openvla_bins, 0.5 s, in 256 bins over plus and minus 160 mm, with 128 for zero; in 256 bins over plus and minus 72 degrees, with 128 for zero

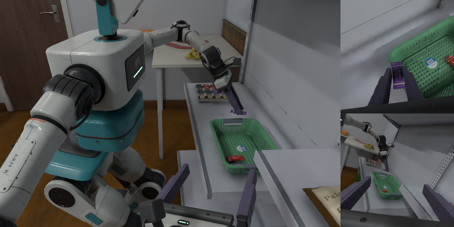R 92 122 468, 45 -38 81, 87 -3 -50, 128. L 293 -16 990, 51 83 24, -36 46 -81, 27. Base. Camera 589, -1 -87 -50

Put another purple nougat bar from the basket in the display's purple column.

128 128 128 128 128 128 255 112 83 204 128 158 145 44 128 128 128
